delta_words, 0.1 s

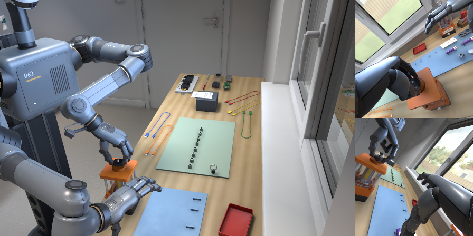R -135 619 587, 31 87 39, 55 -50 67, 96, tips 17 -36 108, 32 129 107, 6 127 109, -20 126 107. L -217 603 786, 2 100 -1, -100 2 7, 24, tips 17 -27 124, 25 -68 124, 6 -67 125, -14 -43 56. Base. Camera 797, -2 49 87, 100 3 0

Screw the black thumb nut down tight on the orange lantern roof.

R right 0t500501500i500500500m500502500r500503499 L down 1 close 15t501490498i500507498m500504499r500500500 B500500500
